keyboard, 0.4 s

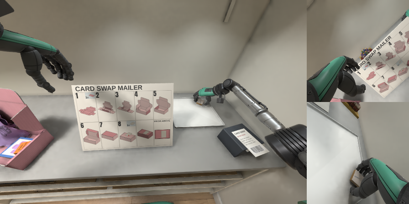R 340 471 545, 14 97 21, -82 0 57, 53, tips 15 13 124, 21 80 125, 4 81 125, -12 81 121, -28 84 109. L -273 157 267, -1 100 0, -10 0 -99, 51, tips 15 -14 124, 21 -80 125, 4 -81 125, -13 -81 122, -28 -83 109. Base. Head -6 33. Camera 492, 1 66 75, 100 -1 0

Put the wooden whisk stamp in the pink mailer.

R> x13 thumb 0 6 0 index 0 -3 0 middle 0 -2 0 ring 0 -6 0 little 0 -7 0
